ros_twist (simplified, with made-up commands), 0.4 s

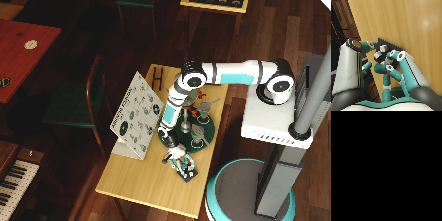R 419 222 41, -43 32 -85, 19 -88 -43, 38, tips 0 -49 147, 14 -6 147, -10 -15 113, -8 12 147, -47 -15 147. Base. Camera 204 1054 1609, 21 -59 -78, -96 -27 -5

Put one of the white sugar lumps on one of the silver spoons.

twist: {linear: {x: -0.083, y: -0.002, z: 0.128}, angular: {x: 0.00, y: 0.00, z: -0.27}}
gripper: {position: 0.023}
thumb: {thumb_x: 0.000, thumb_y: 0.000, thumb_z: 0.000}
index: {index_x: 0.000, index_y: 0.000, index_z: 0.000}
middle: {middle_x: 0.000, middle_y: 0.000, middle_z: 0.000}
ring: {ring_x: 0.000, ring_y: 0.000, ring_z: 0.000}
little: {little_x: 0.000, little_y: 0.000, little_z: 0.000}
cmd_vel: {linear: {x: 0.000, y: 0.000}, angular: {z: 0.000}}
